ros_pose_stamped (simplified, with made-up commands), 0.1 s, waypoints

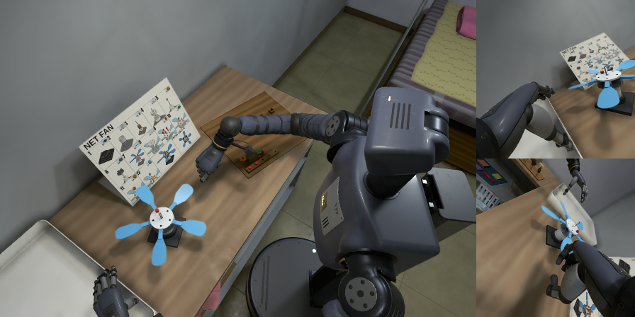R 486 -209 128, 14 -4 -99, 48 88 3, 12, tips 17 27 106, 17 66 108, 6 43 74, -10 40 66, -22 39 60. L 668 213 151, 16 -54 -82, -67 55 -50, 96, tips 15 12 123, 21 -106 124, 4 -106 125, -13 -107 122, -28 -104 102. Base. Camera 358 361 1088, 2 -57 -82, -99 -11 5
right_pose: {position: {x: 0.4855, y: -0.2095, z: 0.1280}, orientation: {x: 0.249, y: 0.966, z: -0.001, w: 0.071}}
right_gripper: {position: 0.0124}
right_thumb: {thumb_x: 0.0170, thumb_y: 0.0273, thumb_z: 0.1061}
right_index: {index_x: 0.0173, index_y: 0.0661, index_z: 0.1081}
right_middle: {middle_x: 0.0065, middle_y: 0.0434, middle_z: 0.0740}
right_ring: {ring_x: -0.0098, ring_y: 0.0400, ring_z: 0.0658}
right_little: {little_x: -0.0217, little_y: 0.0387, little_z: 0.0597}
left_pose: {position: {x: 0.6682, y: 0.2126, z: 0.1512}, orientation: {x: 0.368, y: -0.881, z: 0.296, w: 0.030}}
left_gripper: {position: 0.0960}
left_thumb: {thumb_x: 0.0151, thumb_y: 0.0120, thumb_z: 0.1231}
left_index: {index_x: 0.0211, index_y: -0.1057, index_z: 0.1242}
left_middle: {middle_x: 0.0040, middle_y: -0.1062, middle_z: 0.1253}
left_ring: {ring_x: -0.0125, ring_y: -0.1069, ring_z: 0.1215}
left_little: {little_x: -0.0281, little_y: -0.1044, little_z: 0.1022}
base: {forward: 0.0000, left: 0.0000, turn_left: 0.000}

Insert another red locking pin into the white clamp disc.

right_pose: {position: {x: 0.4648, y: -0.2274, z: 0.1237}, orientation: {x: 0.242, y: 0.968, z: -0.002, w: 0.068}}
right_gripper: {position: 0.0126}
right_thumb: {thumb_x: 0.0169, thumb_y: 0.0272, thumb_z: 0.1061}
right_index: {index_x: 0.0168, index_y: 0.0660, index_z: 0.1080}
right_middle: {middle_x: 0.0065, middle_y: 0.0435, middle_z: 0.0734}
right_ring: {ring_x: -0.0099, ring_y: 0.0400, ring_z: 0.0655}
right_little: {little_x: -0.0214, little_y: 0.0386, little_z: 0.0597}
left_pose: {position: {x: 0.6690, y: 0.2126, z: 0.1517}, orientation: {x: 0.374, y: -0.880, z: 0.291, w: 0.028}}
base: {forward: 0.0000, left: -0.0001, turn_left: 0.000}
